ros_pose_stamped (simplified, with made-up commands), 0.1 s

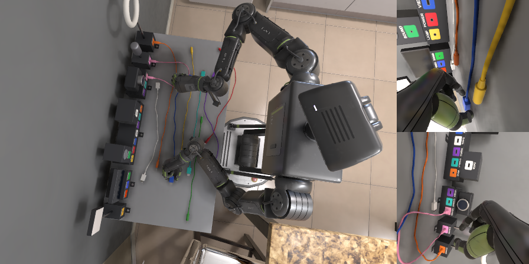R 475 -222 146, 47 -66 -59, 82 58 0, 8, tips 15 31 124, 15 63 125, 7 44 74, -10 40 66, -21 39 59. L 451 223 11, -5 81 -59, -100 -6 0, 19, tips 14 -23 124, 15 -70 125, 6 -44 75, -10 -40 66, -21 -40 59. Base. Camera 340 145 1131, 2 -14 -99, -99 -15 1
right_pose: {position: {x: 0.4751, y: -0.2217, z: 0.1465}, orientation: {x: 0.410, y: 0.791, z: -0.208, w: 0.403}}
right_gripper: {position: 0.0078}
right_thumb: {thumb_x: 0.0151, thumb_y: 0.0306, thumb_z: 0.1241}
right_index: {index_x: 0.0154, index_y: 0.0630, index_z: 0.1255}
right_middle: {middle_x: 0.0066, middle_y: 0.0439, middle_z: 0.0744}
right_ring: {ring_x: -0.0097, ring_y: 0.0401, ring_z: 0.0657}
right_little: {little_x: -0.0209, little_y: 0.0394, little_z: 0.0592}
left_pose: {position: {x: 0.4515, y: 0.2228, z: 0.0109}, orientation: {x: -0.648, y: 0.613, z: 0.331, w: 0.310}}
left_gripper: {position: 0.0189}
left_thumb: {thumb_x: 0.0144, thumb_y: -0.0231, thumb_z: 0.1242}
left_index: {index_x: 0.0148, index_y: -0.0703, index_z: 0.1254}
left_middle: {middle_x: 0.0065, middle_y: -0.0438, middle_z: 0.0745}
left_ring: {ring_x: -0.0097, ring_y: -0.0401, ring_z: 0.0657}
left_little: {little_x: -0.0212, little_y: -0.0395, little_z: 0.0595}
base: {forward: 0.0000, left: 0.0000, turn_left: 0.000}

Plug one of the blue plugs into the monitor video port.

right_pose: {position: {x: 0.4752, y: -0.2217, z: 0.1465}, orientation: {x: 0.410, y: 0.791, z: -0.207, w: 0.403}}
right_gripper: {position: 0.0077}
right_thumb: {thumb_x: 0.0143, thumb_y: 0.0304, thumb_z: 0.1236}
right_index: {index_x: 0.0153, index_y: 0.0628, index_z: 0.1254}
right_middle: {middle_x: 0.0066, middle_y: 0.0440, middle_z: 0.0745}
right_ring: {ring_x: -0.0097, ring_y: 0.0402, ring_z: 0.0650}
right_little: {little_x: -0.0207, little_y: 0.0395, little_z: 0.0593}
left_pose: {position: {x: 0.4510, y: 0.2232, z: 0.0098}, orientation: {x: -0.647, y: 0.613, z: 0.332, w: 0.308}}
left_gripper: {position: 0.0115}
left_thumb: {thumb_x: 0.0145, thumb_y: -0.0282, thumb_z: 0.1242}
left_index: {index_x: 0.0148, index_y: -0.0653, index_z: 0.1255}
left_middle: {middle_x: 0.0064, middle_y: -0.0438, middle_z: 0.0745}
left_ring: {ring_x: -0.0097, ring_y: -0.0400, ring_z: 0.0657}
left_little: {little_x: -0.0210, little_y: -0.0396, little_z: 0.0596}
base: {forward: 0.0000, left: -0.0002, turn_left: 0.000}
